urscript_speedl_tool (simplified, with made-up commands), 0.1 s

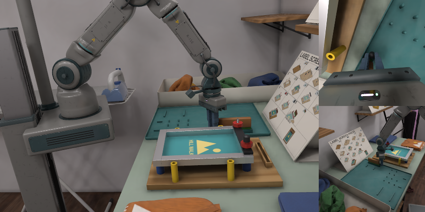R 162 414 945, 0 100 0, -43 0 90, 16. Base. Camera 1256, -3 32 95, 99 10 0

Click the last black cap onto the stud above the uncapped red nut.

speedl(in_tool([0.012, -0.128, -0.189, 0.00, 0.00, 0.00]), a=5)
rq_move(255)
set_base([0.000, 0.000, 0.00])
